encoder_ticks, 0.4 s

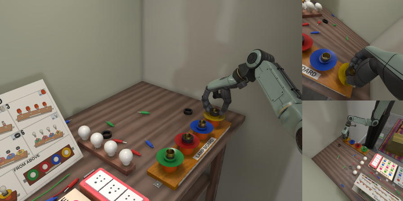R joints 65 5 103 25 -80 -42, 374 -398 939, 0 0 -100, 93 -36 0, 34, tips 19 28 149, 31 81 149, 8 81 150, -13 52 68. Torso joints 787. Base. Camera 347 495 1447, 28 -83 -48, -95 -32 1
2789,2104,3218,2332,1138,1570,34,19,28,149,31,81,149,8,81,150,-13,52,68,787,0,0,2048

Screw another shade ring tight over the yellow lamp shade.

2744,2067,3258,2212,1208,1783,19,20,44,146,30,75,148,8,73,147,-13,51,68,787,0,0,2048
